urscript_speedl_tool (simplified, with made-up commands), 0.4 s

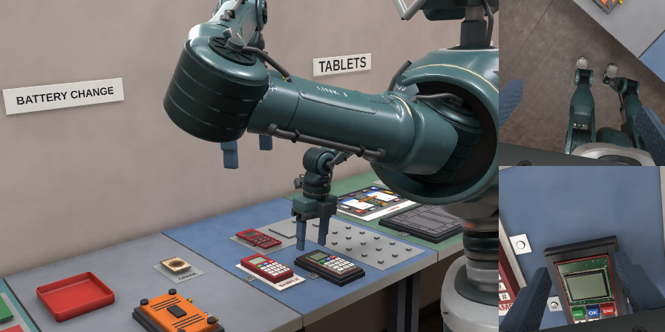R 132 530 1230, -10 99 -3, 79 10 60, 63. L -8 190 809, 1 100 0, 45 0 89, 110. Base. Camera 1401, -1 26 97, 100 4 0

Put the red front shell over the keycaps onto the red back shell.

right: speedl(in_tool([0.236, -0.034, 0.011, -0.11, -0.07, 0.00]), a=5)
right: rq_move(87)
left: speedl(in_tool([0.000, 0.000, 0.000, 0.00, 0.00, 0.00]), a=5)
left: rq_move(0)
set_base([0.000, 0.000, 0.000])
